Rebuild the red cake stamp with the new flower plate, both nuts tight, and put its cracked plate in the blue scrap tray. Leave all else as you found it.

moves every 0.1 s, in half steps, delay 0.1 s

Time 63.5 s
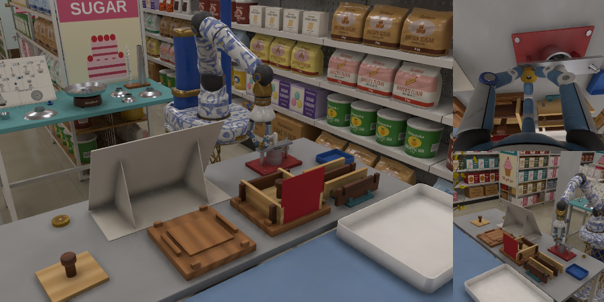C523 R532643601500600500598500520023t500481647i517510647m483509647e476545649

R500496502498380500500
R500496502500382500500
R498496502500382500500
R498496502498390498500t500509496i490492494m511496494e467530479
R498494502498436498500t500503499i496497498m504499498
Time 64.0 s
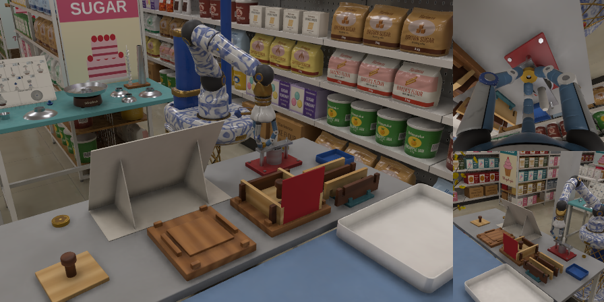C523 R532643601500600500524500597023t500481647i517510647m483509647e467553643

R498492502500492500500t500499500i501500500m499500500
R498488502500552502500t500499500i501500500m500501500
R496488500502598500500t500499500i502501500m499501500
R498494500502616500500t500498500i503502500m498501500e527472523
R500498498502618500500t500495500i504503500m496502500
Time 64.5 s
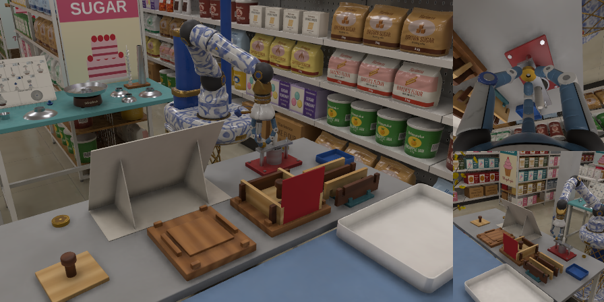C523 R531641601501600500563500578028t500478647i519511647m481511647e471548647

R500500500502618500500
R500500500502618500500t500498499
R500500500504618500500
R500500500504620500500e528486517
R500500500502618500500
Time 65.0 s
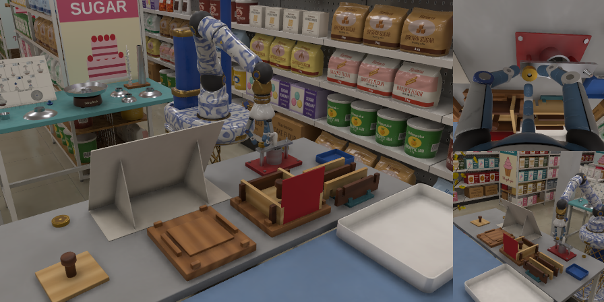C523 R532641601501600500599499488035t500475646i522513647m478512647e480542653

R500500500502618502500
R500498500502618502500
R500500500502618500500e524490513
R500500500502620500500
R500500500502618500500
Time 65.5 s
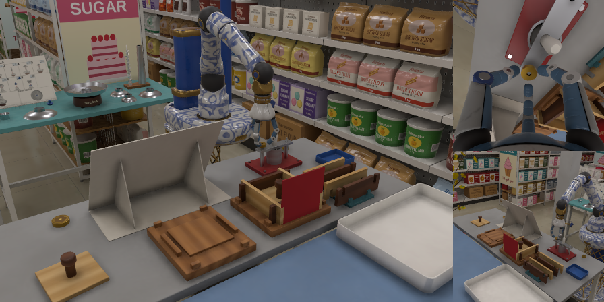C523 R531641601500600500533500406035t500475646i522513647m478512647e487539657

R500500500502618500500
R498500500502620500500
R500500500502618502500e520494511
R500498500502618502500
R500500500502618500500
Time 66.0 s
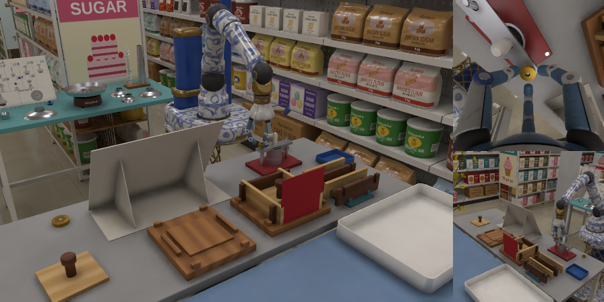C523 R532641601500600501429501430035t500475646i522513647m478512647e494537660

R500500500500618500500
R500502500502618502500
R502504502502616502500t500502500i497498499m504498499e518500506
R502508502502618500500t500505500i495497499m506497499
R500508502500610500500
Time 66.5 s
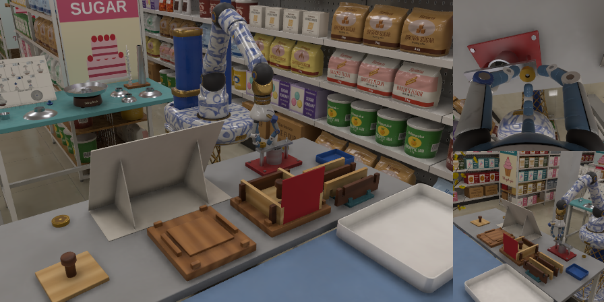C523 R532642601501600500410500543030t500477646i520512646m481511647e499537663

R502504500500568502500t500505500i496497500m504498500
R502502500500524500500t500499500i497498500m499500500
R500502498500504500500t500501499i499499499m501498499
Rt500505498i494497497m507495496
R500500500t500509497i491495496m512493495
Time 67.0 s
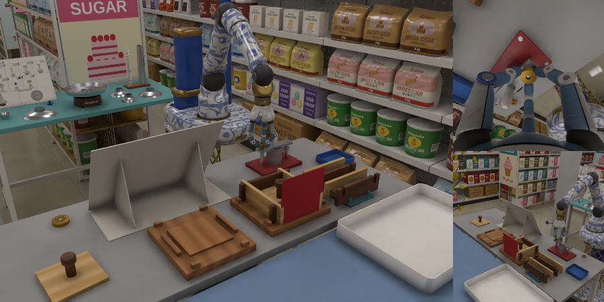C523 R532643601500600500427500569026t500478646i518510646m482511647e502537663

R500498500500496500500i491495496
R500498500500484500500m511493495
R500498500500444500500
R500498500498402500500i491494496
R500498500498384500500t500508497i490493495m513493494
